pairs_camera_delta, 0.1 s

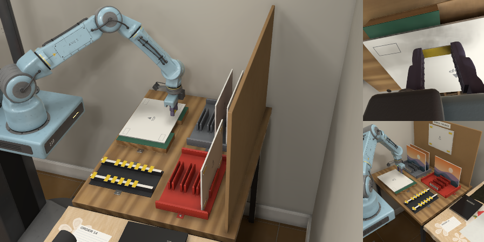R -27 -55 1931, 4 80 60, -30 58 -75, 33. Base. Camera 1181, -4 -80 -60

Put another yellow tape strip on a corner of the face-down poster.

position x=+14 y=-29 z=+38 grip=-4
